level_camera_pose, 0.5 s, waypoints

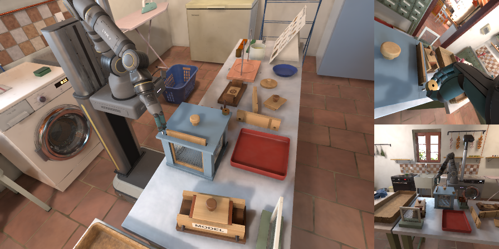R -134 439 490, 0 100 0, 37 0 -93, 20, tips 12 22 104, 20 55 106, 5 54 105. Base. Camera 659, -7 67 74, 100 10 0
R467610372500600500537500407020t500500500i500500500m500500500 B500500500

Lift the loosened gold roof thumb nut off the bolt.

R470610376499600500537500407005t502513496i499491497m500495498
